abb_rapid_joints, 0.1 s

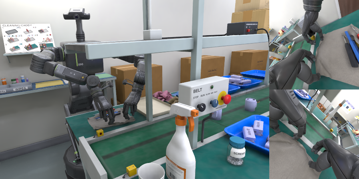R joints 92 21 -112 78 53 -48 72, 621 -69 40, 1 1 -100, 99 13 2, 31, tips 15 24 125, 24 70 126, 7 70 125, -10 41 66, -22 39 59. L joints 82 22 -93 58 106 -44 -37, 624 64 37, 1 -2 -100, -47 88 -2, 44, tips 15 -18 124, 24 -76 125, 6 -76 125, -10 -40 66, -22 -40 59. Torso joints 246. Base. Camera 1483 -398 461, -83 48 -27, 51 86 -5
T_ROB_R: MoveAbsJ [92.0,20.8,-111.7,78.1,52.9,-47.8,72.1], vmax, fine, tool0;
T_ROB_R: g_MoveTo 30.8;
T_ROB_R: Set_thumb [14.7,23.9,124.6];
T_ROB_R: Set_index [23.9,69.9,125.6];
T_ROB_R: Set_middle [6.5,69.6,125.1];
T_ROB_R: Set_ring [-9.7,40.5,65.9];
T_ROB_R: Set_little [-21.5,38.6,59.4];
T_ROB_L: MoveAbsJ [81.6,22.0,-92.8,57.9,105.9,-43.7,-36.7], vmax, fine, tool0;
T_ROB_L: g_MoveTo 43.7;
T_ROB_L: Set_thumb [15.1,-17.6,124.1];
T_ROB_L: Set_index [23.6,-76.3,125.2];
T_ROB_L: Set_middle [6.4,-76.1,125.3];
T_ROB_L: Set_ring [-10.2,-40.1,65.9];
T_ROB_L: Set_little [-21.8,-39.5,59.4];
Set_torso [246.1];
Set_base [0.0,0.0,0.0];

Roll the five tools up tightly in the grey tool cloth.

T_ROB_R: MoveAbsJ [90.7,20.0,-111.6,77.3,51.2,-48.7,74.6], vmax, fine, tool0;
T_ROB_R: g_MoveTo 31.0;
T_ROB_R: Set_thumb [14.9,24.3,124.6];
T_ROB_R: Set_middle [6.5,69.7,125.1];
T_ROB_R: Set_ring [-9.8,40.8,65.7];
T_ROB_R: Set_little [-21.3,38.6,59.4];
T_ROB_L: MoveAbsJ [80.5,21.4,-92.6,56.8,105.7,-43.1,-37.4], vmax, fine, tool0;
T_ROB_L: g_MoveTo 43.4;
T_ROB_L: Set_thumb [15.2,-17.5,124.1];
T_ROB_L: Set_index [23.6,-76.4,125.1];
T_ROB_L: Set_middle [6.4,-76.0,125.2];
T_ROB_L: Set_ring [-10.3,-40.3,65.4];
T_ROB_L: Set_little [-20.9,-39.4,58.9];
Set_base [0.0,-0.1,0.0];
